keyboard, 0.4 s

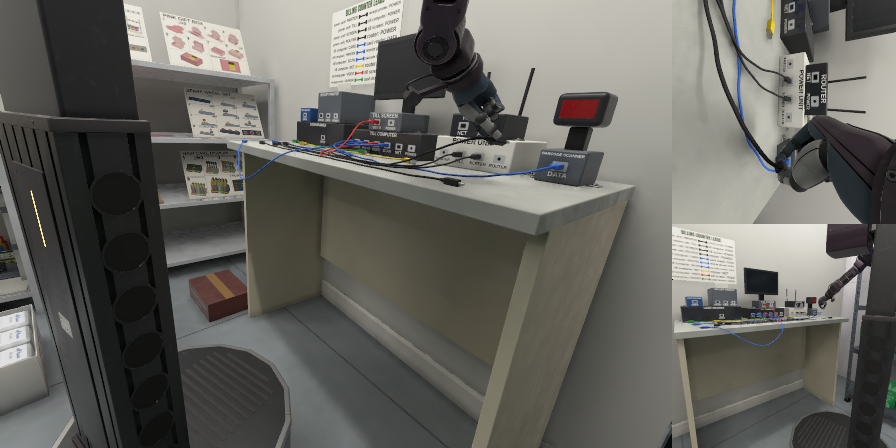R 276 11 565, 60 77 -24, 37 0 93, 0, tips 2 31 103, 14 45 105, 5 38 53, -9 36 47, -18 35 42. Base. Camera 939, 2 31 95, 100 -6 0

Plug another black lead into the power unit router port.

> thumb -1 0 0 B 36 -13 0.2
